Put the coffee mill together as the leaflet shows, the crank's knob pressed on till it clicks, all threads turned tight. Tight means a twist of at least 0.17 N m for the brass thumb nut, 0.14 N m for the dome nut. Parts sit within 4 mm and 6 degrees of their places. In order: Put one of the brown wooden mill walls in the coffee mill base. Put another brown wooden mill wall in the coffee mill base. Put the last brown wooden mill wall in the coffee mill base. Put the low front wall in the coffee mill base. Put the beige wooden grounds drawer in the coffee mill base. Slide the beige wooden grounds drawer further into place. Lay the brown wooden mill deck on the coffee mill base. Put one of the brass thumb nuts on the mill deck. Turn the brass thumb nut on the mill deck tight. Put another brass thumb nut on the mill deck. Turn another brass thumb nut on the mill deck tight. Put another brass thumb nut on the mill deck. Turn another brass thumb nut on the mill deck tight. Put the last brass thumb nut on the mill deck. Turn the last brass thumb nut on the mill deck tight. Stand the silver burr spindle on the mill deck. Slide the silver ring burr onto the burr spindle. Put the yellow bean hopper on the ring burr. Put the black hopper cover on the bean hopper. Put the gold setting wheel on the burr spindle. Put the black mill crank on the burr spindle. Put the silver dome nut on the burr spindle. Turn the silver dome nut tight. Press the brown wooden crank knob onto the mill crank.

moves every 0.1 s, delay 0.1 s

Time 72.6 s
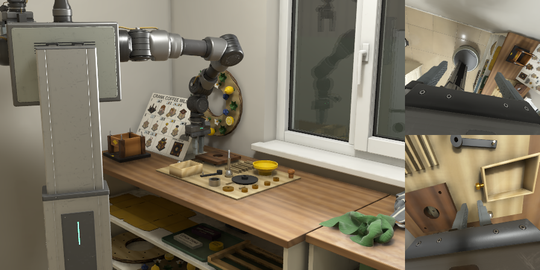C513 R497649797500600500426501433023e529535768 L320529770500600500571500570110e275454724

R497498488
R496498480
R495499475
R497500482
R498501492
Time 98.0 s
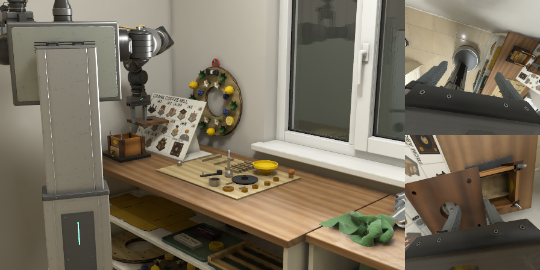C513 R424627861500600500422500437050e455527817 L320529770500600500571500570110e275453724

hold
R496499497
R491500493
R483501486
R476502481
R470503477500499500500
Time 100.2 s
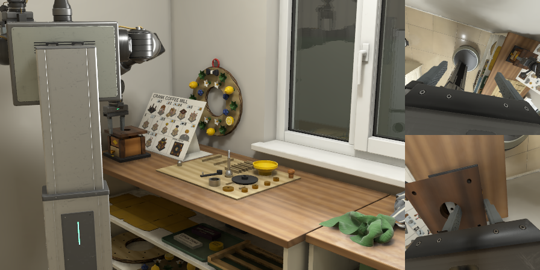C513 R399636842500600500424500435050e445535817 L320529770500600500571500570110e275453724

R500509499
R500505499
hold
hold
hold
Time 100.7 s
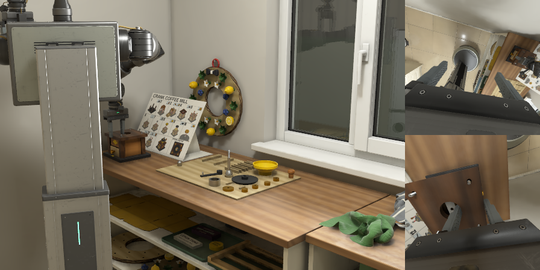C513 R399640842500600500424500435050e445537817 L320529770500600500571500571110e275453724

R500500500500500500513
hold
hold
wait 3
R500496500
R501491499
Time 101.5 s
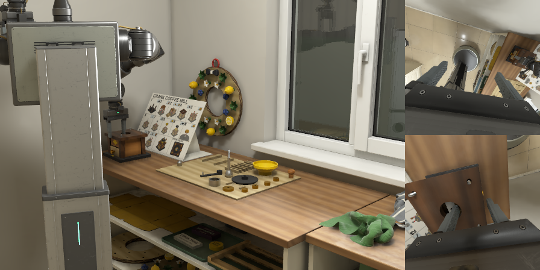C513 R399639842500600500424500435063e445537817 L320529770500600500571500570110e275453724

R506483498500498500500
R512477496500496500500e516481501
R524477493500492500500e526477500
R536482488500487500500
R547488485500483500500
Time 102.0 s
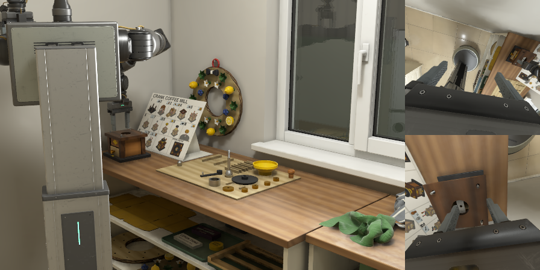C513 R409629839500600500432500427063e456528817 L320529770500600500571500570110e275454724

R554494482500480500494
R557498480499479500500
R557500478499479500490
R556500477500479500500
R556500476500478500492e555504472 Le500500500
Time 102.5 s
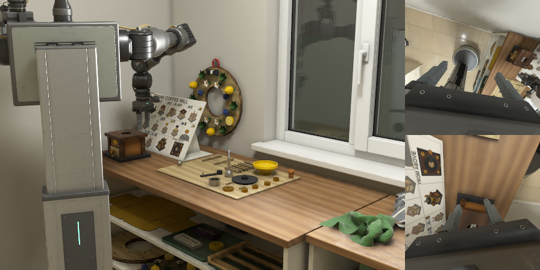C513 R439628829499600500464500407051e486524809 L320529770500600500571500570110e275454724

R558500473500477499500e556507466
R563501470500475499497e557506459
R564501467500474500500e556504452
R563500466499474500500e553508446 Le500500500
R562500465500474499500
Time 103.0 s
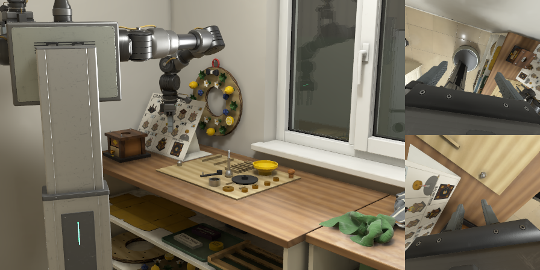C513 R472628814499600500509500400040e516527786 L320529770500600500571500570110e275454724

R561500463500474499500
R560500461500474500500
R559501460500474500500
R558501459500474499500
R557500457500473499500
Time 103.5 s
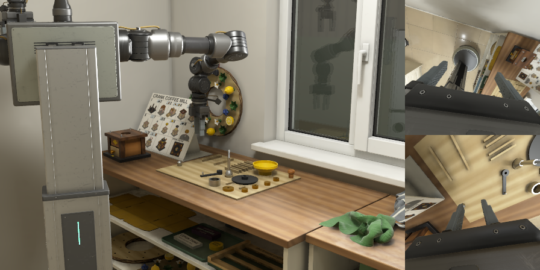C513 R504628794500600500553500415040e536531751 L320529770500600500571500571110e275454724

R556500455500473500500e512506430
R555501454500474500500e506507434
R552503454500475499500e501504442
R550507453500475499500e498499448
R549514453500475500500e497495458
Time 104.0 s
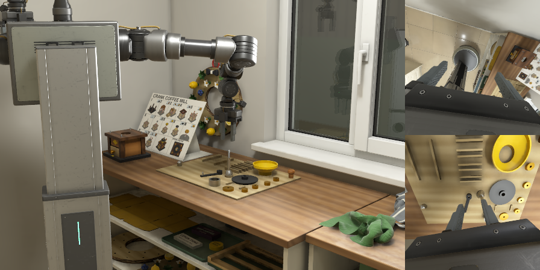C513 R534630770500600500586500449040e540532717 L320529770500600500571500571110e275453725

R546519455500476500500e496497468
R543525456500477499500e496502476
R540531458500479499500e495508480
R535535461500481499500e496513488
R530534465500483500500e497513495
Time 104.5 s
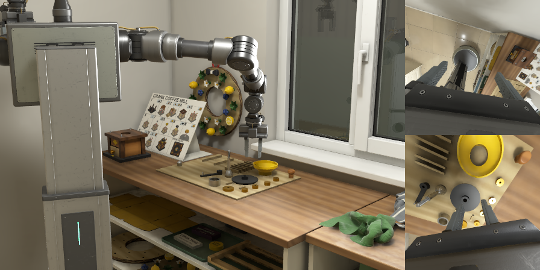C513 R555642749500600500599500483040e538533705 L320529770500600500571500570110e275454724

R524529472500486500500
R518522479500490499500
R512515486500493499500
R506509491
R502504497500498500500
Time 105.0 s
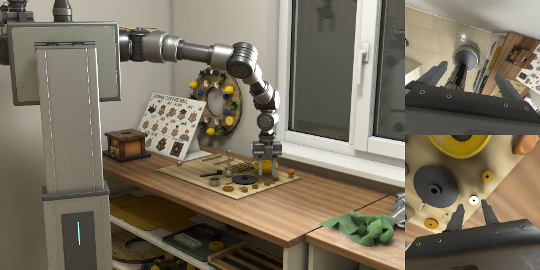C513 R566655737500600500600500504040e538540706 L320529770500600500571500570110e275454724

hold
R500500500
hold
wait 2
R500504500e498508497
R501510500e496513497
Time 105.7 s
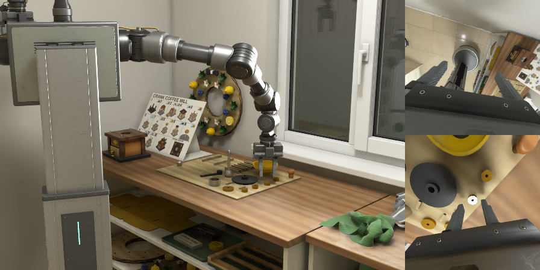C513 R566656737500600500600500505040e538540706 L320529770500600500571500570110e275454724

R501516500501501500500e495522497
R501518500e493528496
R500516499e493525496
R499510500e495516497
hold
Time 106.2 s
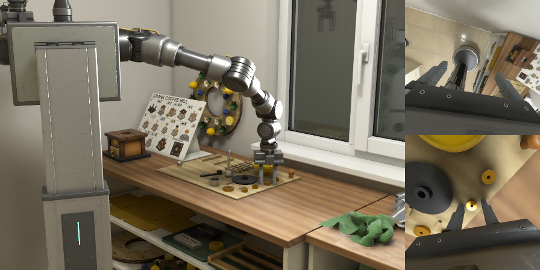C513 R566664737500600500600500504040e534553704 L320529770500600500571500570110e275454724

R500500500
hold
R500500500500500500460
hold
R500500500
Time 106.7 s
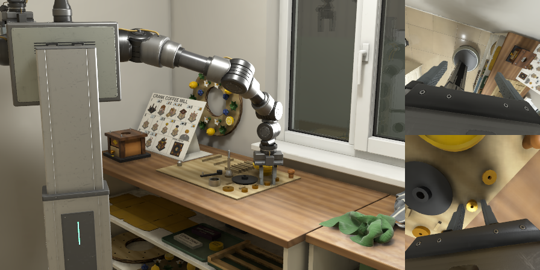C513 R566664737500600500600500504024e534553704 L320529770500600500571500570110e275454724

hold
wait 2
R500496500
R499491500e499499494
R497482503499498500500e497498489
R493474508500497500500e498495487
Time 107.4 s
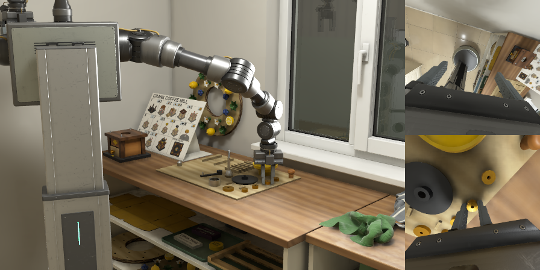C513 R566662737500600500600500504024e534553701 L320529770500600500571500571110e275454724

R486469515500494500500e500487489
R479468523500490500500e504484498
R473468531500487500500e505482503
R469469536500485500500
R466471537500484501500
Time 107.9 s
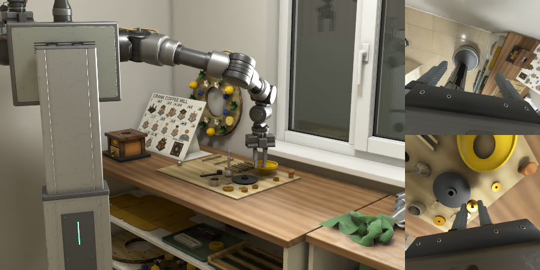C513 R556645748501600501598499521024e536544700 L320529770500600500571500571110e275454724

R464473538500483501500
R463477538500483500500
R461481538500482500500e508483535
R456485542500480501500
R453488544499479501500
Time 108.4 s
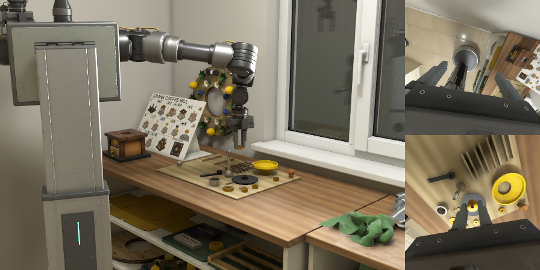C513 R538633766501600500588499548024e539537712 L320529770500600500571500571110e275453724

R450492546500478500500
R449496545500478500500
R447497544500478501500
R447498543500478501500
R445499542500477500500
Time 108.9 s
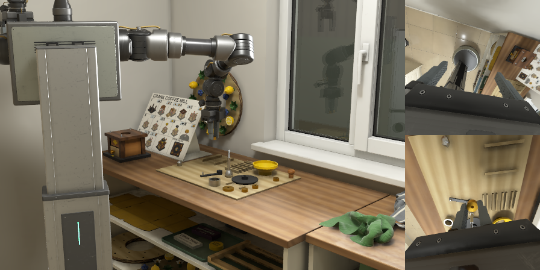C513 R508629791500600500559500581024e536531751 L320529770500600500571500570110e275453725

R443498542500477500500
R443498541500477500500
R443498540500477501500
R442498538500477501500
R442498536500478500500e454494555
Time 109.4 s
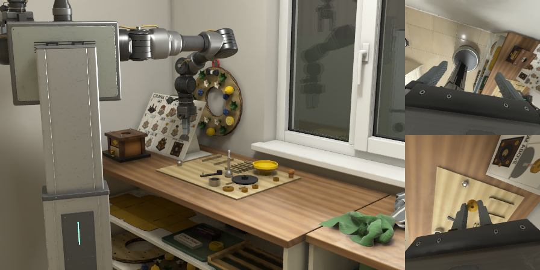C513 R477629813500600500519500598024e517528785 L320529770500600500571500570110e275453725

R441498536501477500500
R441498535501477500500
R439498534500478500500
R439498532500478500500
R439498531500477501500
